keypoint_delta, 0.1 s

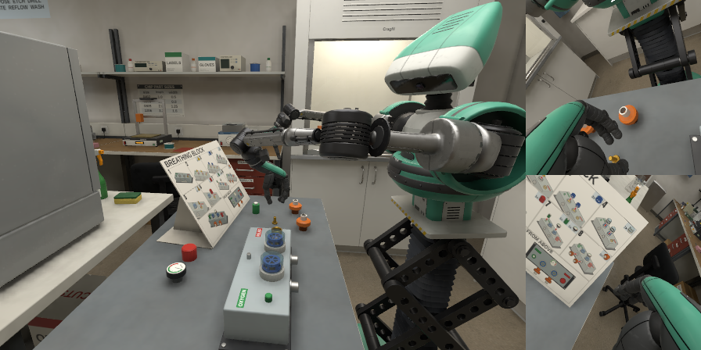R 16 245 1141, 0 100 0, -99 0 11, 96, tips 15 -12 123, 21 106 124, 4 106 125, -13 107 122, -28 104 102. L 44 312 797, 1 100 -1, -89 0 -46, 27, tips 15 -26 125, 24 -67 126, 6 -68 126, -10 -40 66, -21 -39 60. Base. Camera 438, 0 28 96, 100 -1 0

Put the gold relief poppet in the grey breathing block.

R500500500t500500500 L503519548509499495488500506t500497499i500503499m500503500r500500500l500500500 B500500500
